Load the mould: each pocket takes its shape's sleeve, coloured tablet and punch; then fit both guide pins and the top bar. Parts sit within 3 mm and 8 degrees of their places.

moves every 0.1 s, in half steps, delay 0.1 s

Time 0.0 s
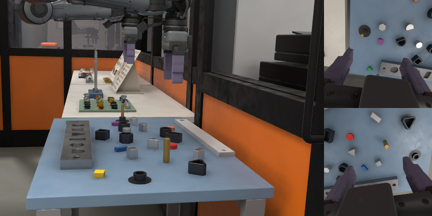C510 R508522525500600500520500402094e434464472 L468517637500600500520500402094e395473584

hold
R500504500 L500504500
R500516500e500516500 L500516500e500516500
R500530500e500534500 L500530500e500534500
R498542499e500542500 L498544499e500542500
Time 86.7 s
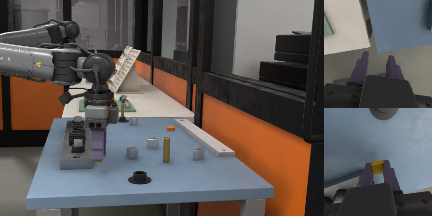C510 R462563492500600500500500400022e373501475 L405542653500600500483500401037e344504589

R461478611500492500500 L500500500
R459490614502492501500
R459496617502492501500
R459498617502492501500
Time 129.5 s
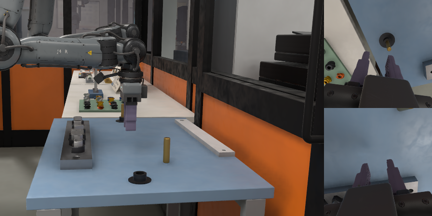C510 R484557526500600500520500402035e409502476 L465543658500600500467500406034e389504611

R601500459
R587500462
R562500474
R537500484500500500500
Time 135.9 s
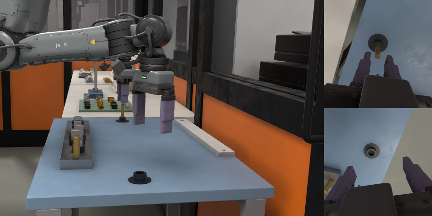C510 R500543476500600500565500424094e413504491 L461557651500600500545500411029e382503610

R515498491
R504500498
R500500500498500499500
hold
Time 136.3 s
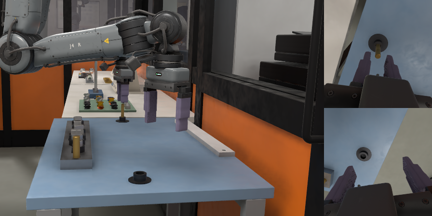C510 R503542474500600500568500426094e416504491 L461557651500600500545500411029e382503610

L500502500
L502514501
L502526501
L501530498500498500500
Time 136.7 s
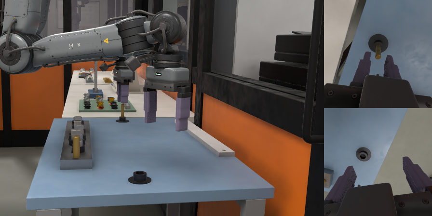C510 R503542474500600500568500426094e416504491 L461559651500600500545500411029e384503608

L501530498500498500471
L502522501500500500500
L500510500
L499504502
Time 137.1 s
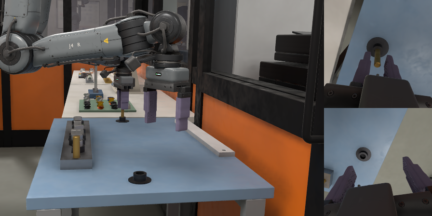C510 R503542474500600500568500426094e416504491 L461564651500600500545500411028e386503605

hold
hold
hold
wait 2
L500488500
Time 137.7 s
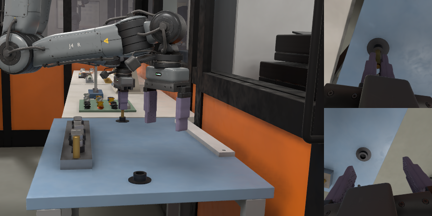C510 R503542474500600500568500426094e416504491 L461565651500600500545500411011e386503605

L500474500
L500464500
L498460496
L481470478
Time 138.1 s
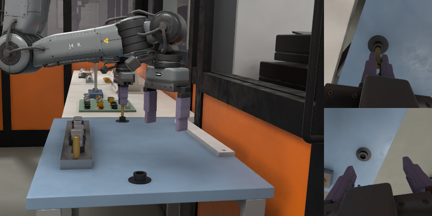C510 R503542474500600500568500426094e416504491 L461557650500600500545500411011e383503609

L461484458
L443492437
L434496426
L429498422
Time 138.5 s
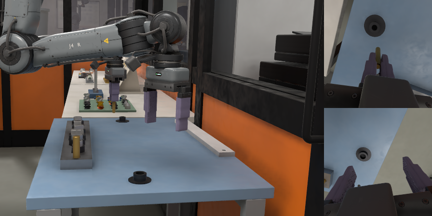C510 R503542474500600500568500426094e416504491 L449555638500600500545500411011e367498607

L428500420
L430500421
L432500422
L438502431
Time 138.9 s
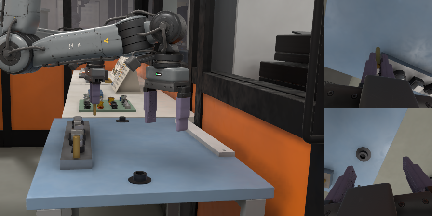C510 R503542474500600500568500426094e416504491 L433555620500600500545500411011e348486607

L447502442
L464502457
L479500474
L492500487
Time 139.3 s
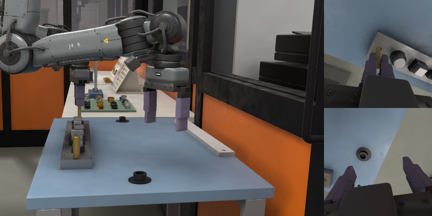C510 R503542474500600500568500426094e416504491 L424555611500600500545500411011e340479615

hold
hold
hold
L502508501
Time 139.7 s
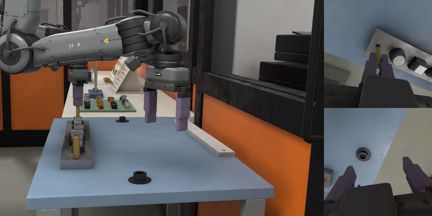C510 R503542474500600500568500426094e416504491 L424556610500600500545500411011e340479615

L502518501
L500520500
L498518499
L500516500
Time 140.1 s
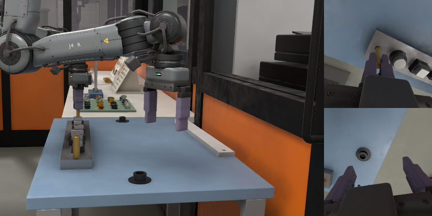C510 R503542474500600500568500426094e416504491 L424560610500600500545500411011e340480607

L500518500500500500510e509502458
L500512500500500500508e506500466
Le502500489
hold
